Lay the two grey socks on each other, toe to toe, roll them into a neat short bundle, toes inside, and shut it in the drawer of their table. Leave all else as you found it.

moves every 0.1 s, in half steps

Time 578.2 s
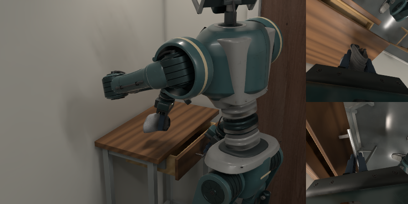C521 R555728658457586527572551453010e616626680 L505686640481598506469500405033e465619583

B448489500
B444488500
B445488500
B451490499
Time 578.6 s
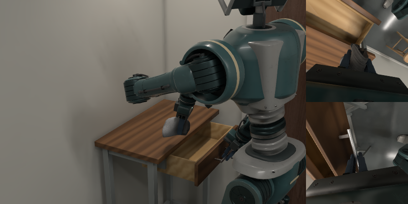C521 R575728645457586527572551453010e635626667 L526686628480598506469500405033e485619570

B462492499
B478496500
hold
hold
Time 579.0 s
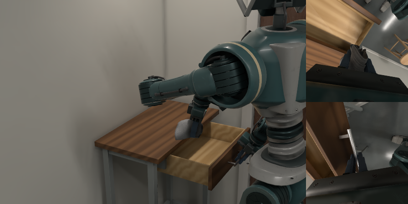C521 R585728639457586527572551453010e645626661 L535685621480598506469500405033e495619564

hold
hold
hold
hold
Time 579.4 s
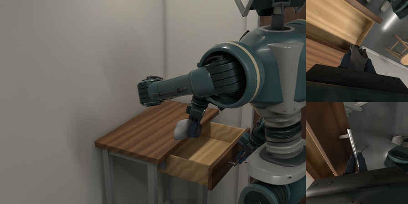C521 R585728639457586527572550453010e645626661 L535686622480598506469500405033e494619565

R500500500500500500500 L518514527503512495500
L538528553507524489500
L547536564510530486500
L544540561510530486500
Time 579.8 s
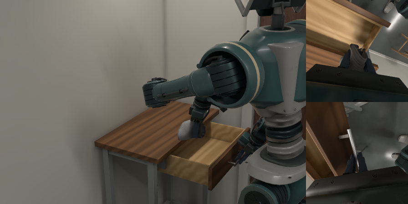C521 R585728639457586527572550453010e645626661 L541690630488598512456506410033e499621568

L533558546509522488500e532526511
L522576528507514487500e529534501
L509588513505506489500e523542490
L501590502504502491500e522542485
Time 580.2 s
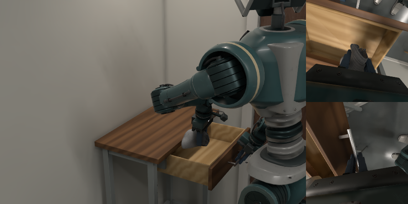C521 R585728639457586527572550453010e645626661 L546705637498598518447514416033e506628568

L501588498504502493500
L499584498503502495500
L499574498503500497500
L500560500
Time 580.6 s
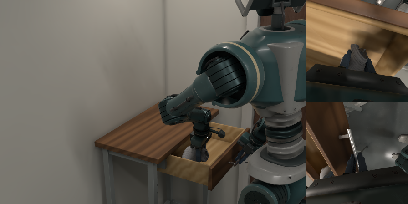C521 R585728639457586527572550453010e645626661 L546723637502598520447518417033e512637566

L500550500502500499500
L501544498
L501526498
L500508500
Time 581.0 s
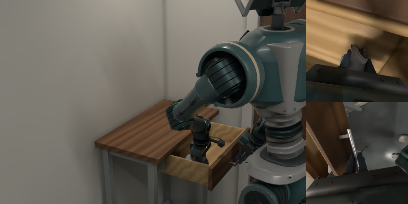C521 R585728639457586527572550453010e645626661 L546731637503598521447519417033e518641565

hold
hold
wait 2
L500498500500500500540
L500494500500500500540
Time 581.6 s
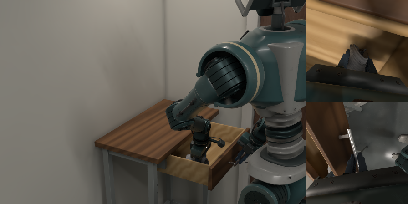C521 R585728639457586527572550453010e645626661 L546731637503598521447519417044e517641565

L500480500500500500540
L499462502500500500535e474480504
L499444502e464472505
L500430500e460468504
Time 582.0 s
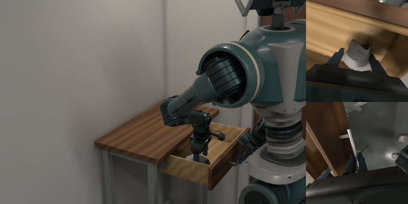C521 R585728639457586527572550453010e645626661 L546722637503598521447519417080e512637566

L500414500e456464503
L499400502e455456505
L499394498
L493396488
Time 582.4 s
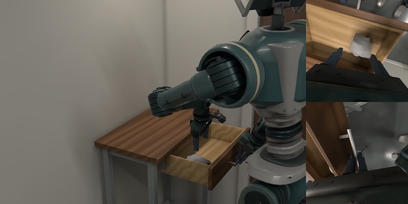C521 R585728639457586527572550453010e645626661 L546704637503598521447519417083e503629566

L475416460
L457440435e428468450
L447460418e426472435
L449470418
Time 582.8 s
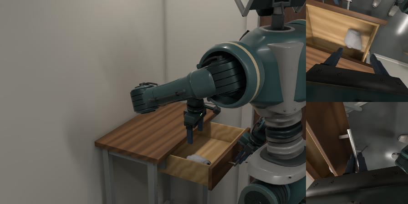C521 R585728639457586527572551453010e645626661 L538690625503598521447519417083e489621557

L466484448
L487496480
hold
hold
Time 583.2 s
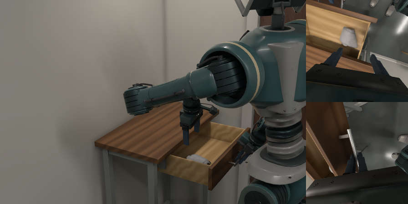C521 R585728639457586527572551453010e645626661 L534687618503598521447519417083e484620550

hold
hold
L499502502
hold
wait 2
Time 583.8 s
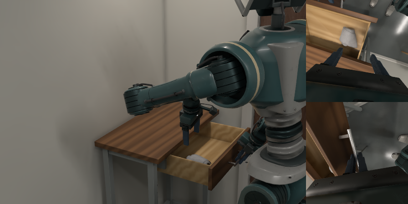C521 R585728639457586527572551453010e645626661 L534688618503598521447519417083e484620551

R465500524
R428500547
R398500566
R395500568e430496515 L498502501
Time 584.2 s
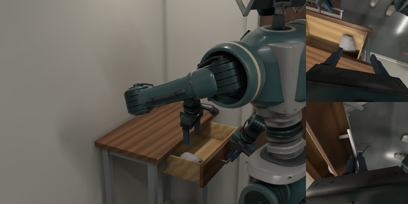C521 R577728644458587526573549452010e639625663 L534688618503598521447519417083e484620551

R398500566e426494514
R400500565
R403500563
R408500561
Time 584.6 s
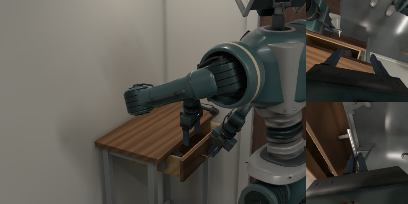C521 R556728657458587525573549452010e624624665 L534688618503598521447519417083e484620551

R427500549
R448500534
R460500527
R464500526
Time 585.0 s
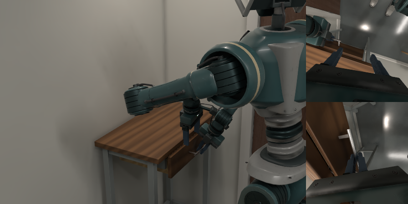C521 R546728663458587525572549452010e616623665 L534688618503598521447519417083e484620551

R473500518
R484500512
hold
hold
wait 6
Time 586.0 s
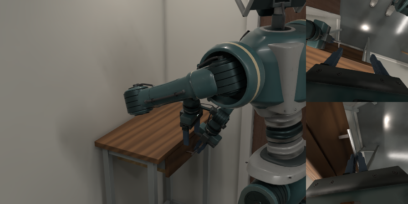C521 R543728665458587526572550452010e614623665 L534688618503598521447519417083e484620551

R490500508504500501522
R492498506
R497496503
R510488492
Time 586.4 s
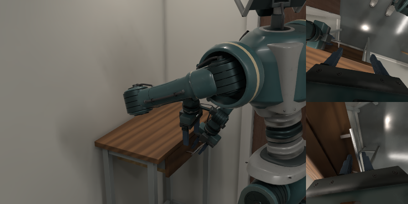C521 R543727666457586527572550453029e614623665 L533688618503598521447519417083e484620550

R518478488e516482510
R522464487
R527452482
R542438476
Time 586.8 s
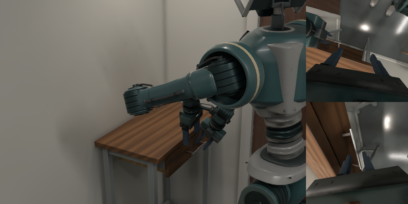C521 R548719662457586527572551453032e619618667 L533688618503598521447519417083e484620551

R554430467
R562426462
R559428464
R537454477
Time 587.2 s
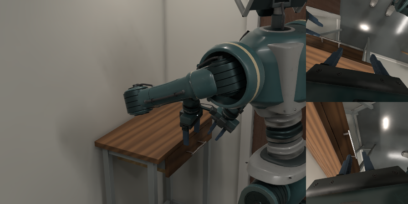C521 R560703655457586527572551453032e634610670 L534688618503598521447519417083e484620551

R513484491
R501500498498500499500
R500502500
hold
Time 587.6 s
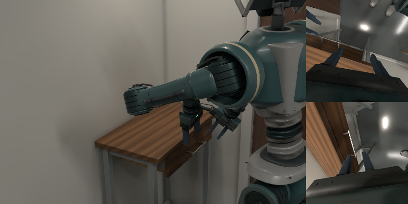C521 R561703654457586526572550453032e636609670 L534688618503598521447519417083e484620551

hold
hold
hold
hold
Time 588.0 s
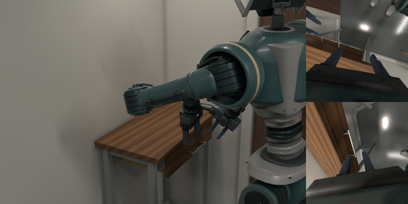C521 R561703654457586526572550453032e636609670 L534688618503598521447519417083e484620551

hold
hold
hold
hold
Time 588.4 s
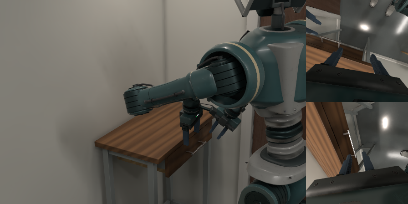C521 R561703654457586526572550453032e636609670 L534688618503598521447519417083e484620551

done
